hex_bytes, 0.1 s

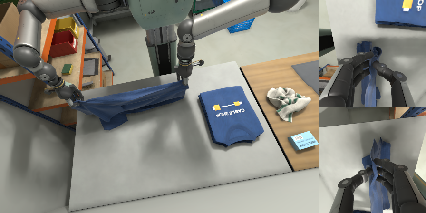R -525 674 364, 1 99 -12, -18 12 98, 4, tips 0 -9 142, 23 11 145, 0 12 146, -23 10 145. L 63 685 472, 0 100 0, 17 0 -99, 3, tips 0 9 143, 23 -7 145, 0 -12 146, -23 -9 145. Base. Camera 1709, -9 90 42, 99 10 0

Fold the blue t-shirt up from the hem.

7FE8407E084A80380DFFF8008008008008008008008008008008008007FF7D47F3800800800FFF800800800800800800800800800800800800800800800
